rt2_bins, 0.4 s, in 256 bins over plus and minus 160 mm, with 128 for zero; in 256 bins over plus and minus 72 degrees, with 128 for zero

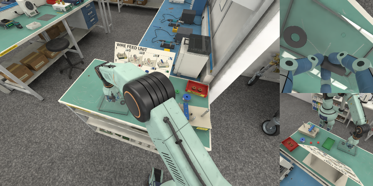R 374 521 885, 0 1 -100, -13 99 1, 11, tips 0 -13 145, 12 6 146, -12 6 146. Base. Camera 41 233 1525, 55 18 -82, 31 -95 0

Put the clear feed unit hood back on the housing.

0 128 128 132 128 128 128 254 128 128 128 127 129 128 128 129 129 128 128 128
